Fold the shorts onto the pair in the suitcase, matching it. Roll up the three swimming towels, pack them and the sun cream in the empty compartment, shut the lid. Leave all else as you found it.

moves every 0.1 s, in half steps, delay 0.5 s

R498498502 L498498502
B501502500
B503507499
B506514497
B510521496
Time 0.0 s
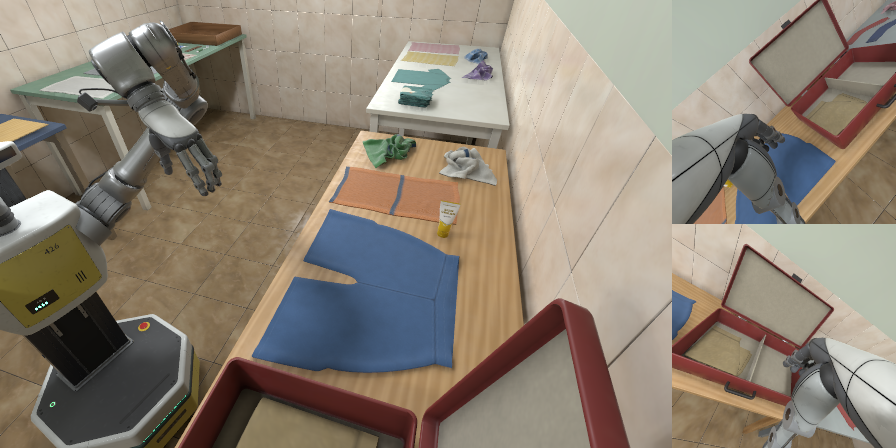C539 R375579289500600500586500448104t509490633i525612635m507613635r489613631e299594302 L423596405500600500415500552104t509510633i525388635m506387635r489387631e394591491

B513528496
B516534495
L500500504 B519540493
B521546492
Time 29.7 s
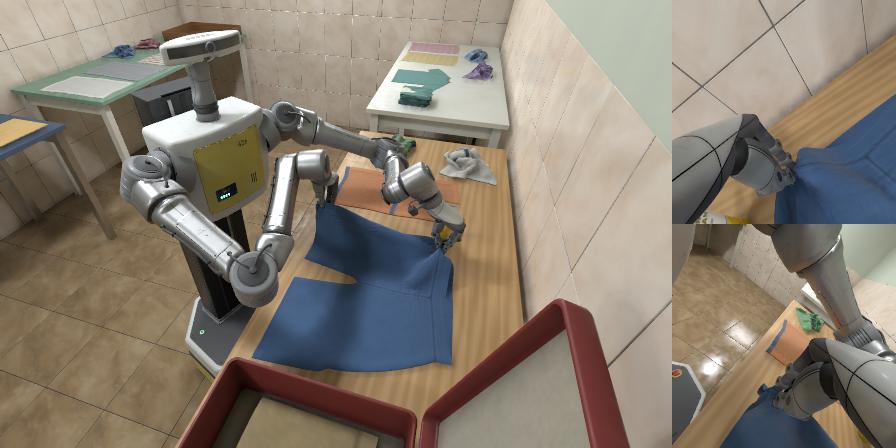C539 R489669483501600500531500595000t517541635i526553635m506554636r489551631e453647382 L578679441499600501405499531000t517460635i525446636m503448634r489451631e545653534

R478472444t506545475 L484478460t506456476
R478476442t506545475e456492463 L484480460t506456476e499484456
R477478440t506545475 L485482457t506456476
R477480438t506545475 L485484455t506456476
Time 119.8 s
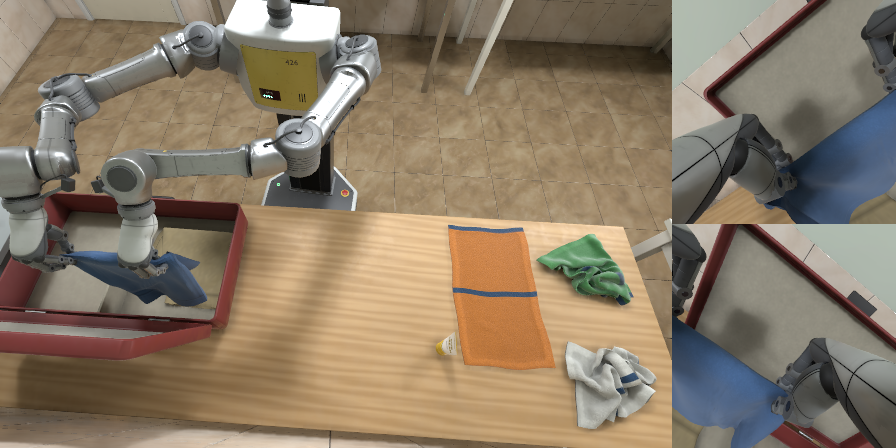C563 R345684321500600497493497400003t516534634i525553635m508554637r489551632e324663430 L394684318500600497507503600002t516466634i525448635m507447636r489448632e480650377

R504540499490500501500t506545477 L504540499490500501500t506455477e500526500
R504540499488500500500t506545478 L504540501490500501500t506455477e500524500
R504542501488500500500t506545478 L506542501490500501500t506455477
R504542503490500501500t506545478 L506542503488500502500t506455477
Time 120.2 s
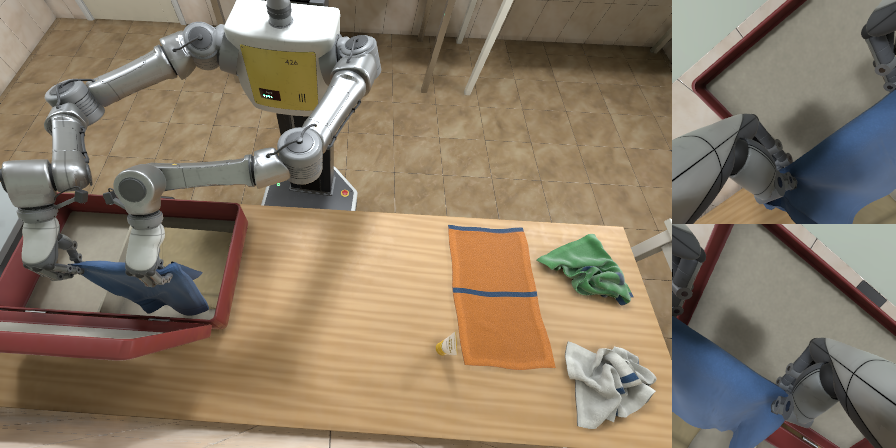C563 R344692319500600491493491401003t516534634i525553635m508554637r489551632e323669432 L394692315499600491507509599002t516466634i525448635m507447636r489448632e481657377

R505536505488500500500t506545477 L505538505488500502500t506455477
R506536513488500500500t506545477 L506536513490500501500t506455477
R507534525488500500500t506545477 L509532525490500501500t506455477
R506534531490500501500t506545477 L508532531490500501500t506455477
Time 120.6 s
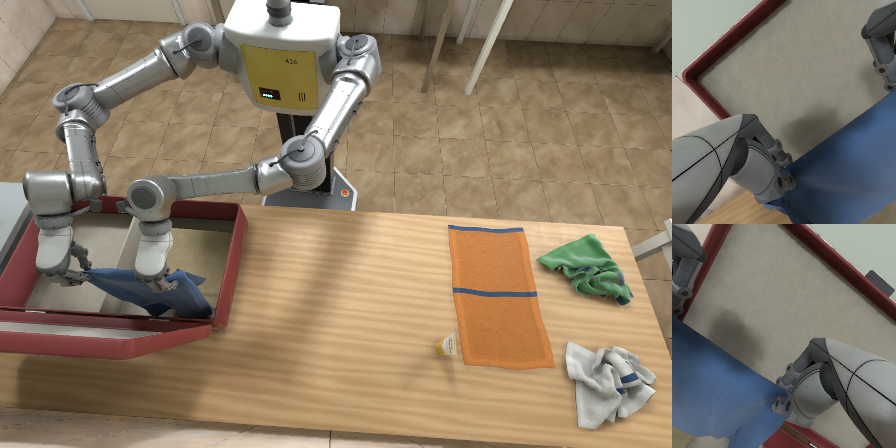C563 R344703317499598483493483402003t516535634i525553635m508554637r489551632e322676435 L394702314499599483507517598002t516465634i525448635m507447636r489448632e482662376

R509536527492498501500t506545477e496530528 L509536527492500501500t506455477
R507540521494498501500t506545477e499528522 L508540519494500501500t506455477
R506544515494500499500t506545477e504532517 L506544513496500501500t506455477
R504538513496500499500t506545477 L504540515496500499500t506455477
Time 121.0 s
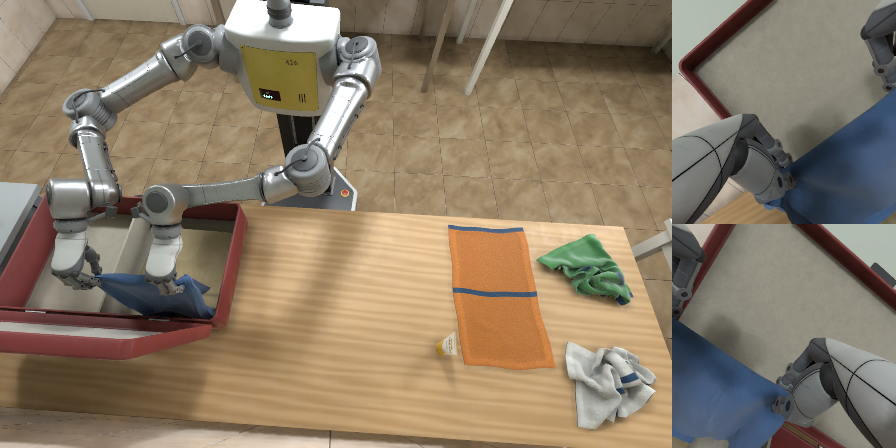C563 R345712318498597474493474404003t516535634i525553636m508555637r489551632e321684439 L394712314498597475507526596002t516465634i525448635m507447636r489448632e485669375

R504524519t506545477 L506524519t506455477
R507512527498500500500t506545477 L507512527t506455477e502510502
R507502537t506544477 L507504537t506455477e502504500
R506500545t506544477 L506500545t506455477e502504500
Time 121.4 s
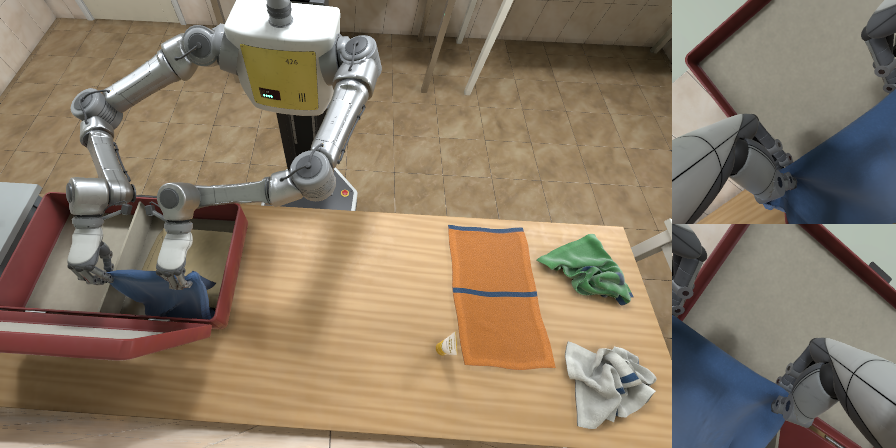C563 R346720323498595468494468405003t516535634i525554636m508555637r489551632e320691447 L395720319498595468507532594002t516465634i525448635m507447636r489448632e487676375

R504500549t506544477 L506500549500500500500t506455477e504506501
R505502551t506544477 L505502551t506455477
R506502549t506544477 L506502549t506455477
R506504547t506544477 L506504547t506455477
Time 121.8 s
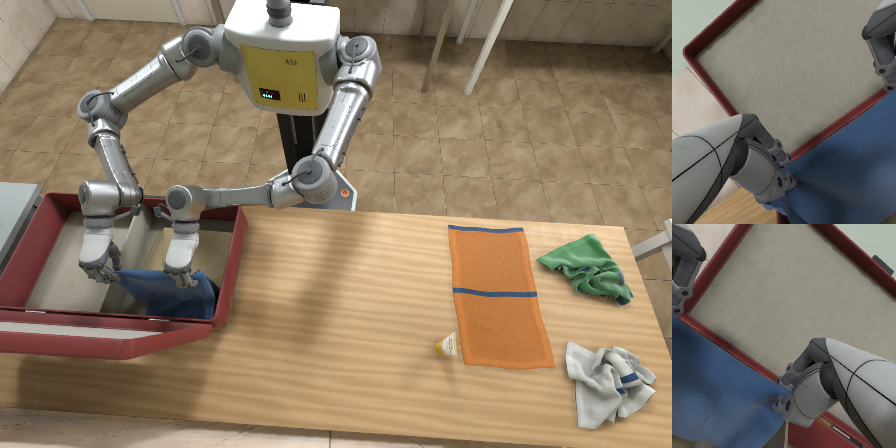C563 R346727326498594466493466406003t516535634i525554636m508555637r489551632e319695451 L396727323498594466507534594002t516465634i525448635m507447636r489448632e488680376

R504506545t506544477 L506506545t506455477
R506508543t506544477 L506510543t506455477e493512505
R506512543t506544477 L504512543t506455477e493508505
R505512541t506544477 L505510541t506455477
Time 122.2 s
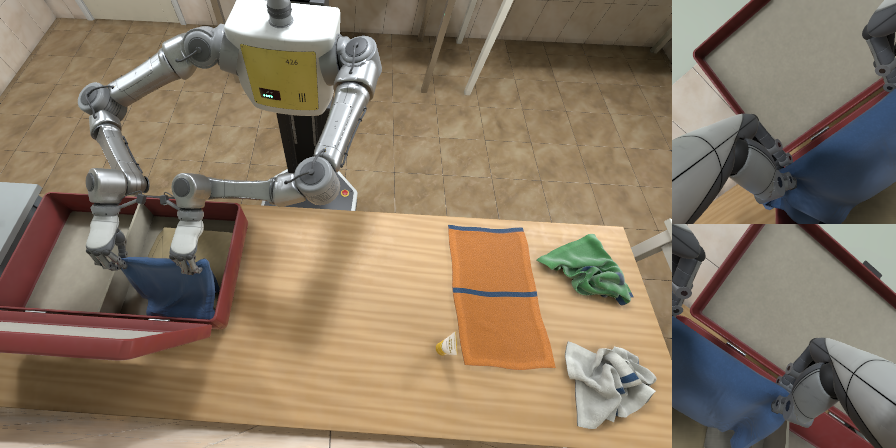C563 R347728337498594466493466406003t516535634i525554636m508555637r489551632e316695460 L397728333497594466507534594002t516465634i525448635m507447636r489448632e490681376

R504510535t506544477 L506508535t506455477
R505508527t506544477 L505508527t506455477
R503506521t506544477 L503508521t506455477
R504504515t506544477 L502504514t506455477
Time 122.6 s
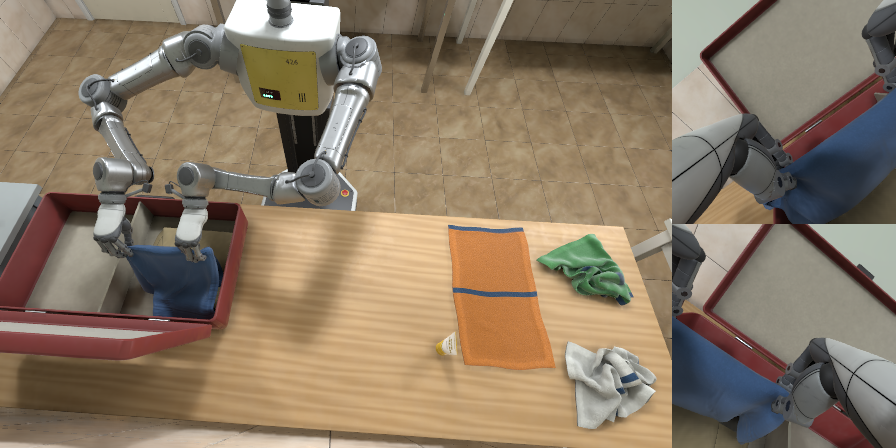C563 R348730346498594466493466406003t516535634i525554636m508555637r489551632e314695469 L398729343498594466507534594002t516465634i525448635m507447636r489448632e490684376

Rt506544477 L503500508t506455477
Rt506544477 Lt506455477
Rt506544477 Lt506455477
Rt506544477 Lt506455477
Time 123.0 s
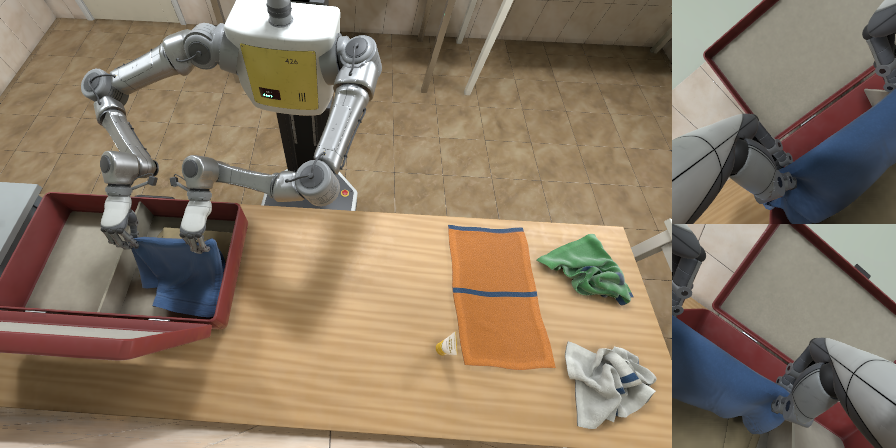C563 R348732354498594466493466406003t516535634i525554636m508555637r489551632e313696475 L398732350498594466507534594002t516465634i525448635m507447636r489448632e489687377

R502496502t506544477 Lt506455477
Rt506544477 Lt506455477
Rt506544477 Lt506455477
Rt506544477 Lt506455477
R503498504t506544477 L503498504t506455477
